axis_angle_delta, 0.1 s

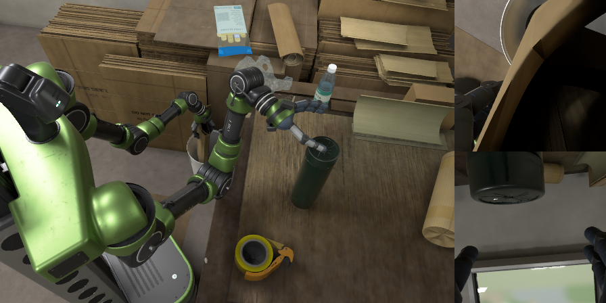R 630 -269 1084, 68 -68 -28, 71 71 0, 123, tips 0 -71 145, 12 70 147, -12 70 147. L 621 336 431, -13 -14 -98, 93 -35 -8, 37, tips 0 29 145, 12 -25 146, -12 -27 146. Camera 78 -581 1781, 35 46 -82, 81 -59 2

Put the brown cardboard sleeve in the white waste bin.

right position: 0.0 0.0 0.1; rotation: 0.24 -0.28 -0.93 0.1; gripper: 12.4; thumb: 0.0 0.0 0.0; index: 0.0 0.0 0.0; middle: 0.0 0.0 0.0
left position: 0.0 0.0 -0.9; rotation: -0.53 0.84 -0.05 0.3; gripper: 2.2; thumb: 0.0 -0.5 -0.1; index: 0.0 0.0 0.0; middle: 0.0 0.3 -0.1
